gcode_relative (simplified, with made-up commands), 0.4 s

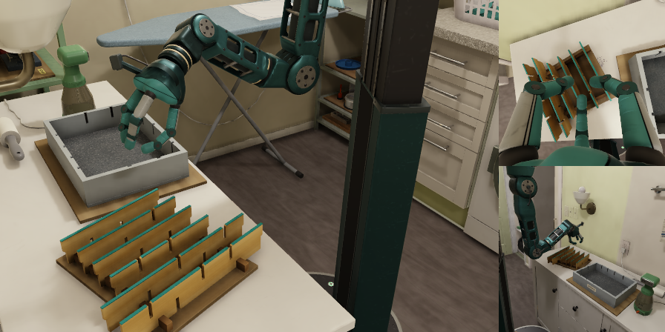R 443 254 225, 47 33 -82, -15 -88 -44, 30, tips 0 -24 153, 20 12 152, -20 12 152. Base. Camera 289 1136 689, -6 -86 -51, -100 7 0

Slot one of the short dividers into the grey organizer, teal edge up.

G91 G1 X-4.6 Y17.3 Z-15.7 A-5.7 B0.6 C8.2 S30.5
